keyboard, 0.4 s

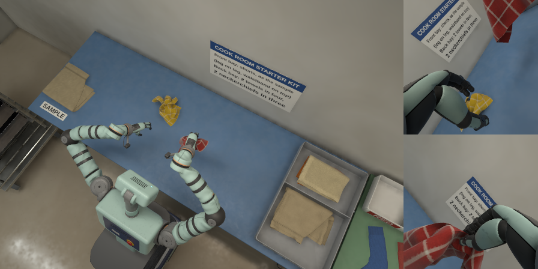R -64 1285 446, 15 93 34, 35 -37 86, 0, tips 13 31 105, 18 44 106, 4 44 107. L -344 1485 562, 15 98 9, -81 17 -56, 48, tips 13 -9 105, 18 -70 105, 4 -70 105. Base. Camera 1707, -2 94 34, 100 2 0

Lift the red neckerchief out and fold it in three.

B -2 17 0.0
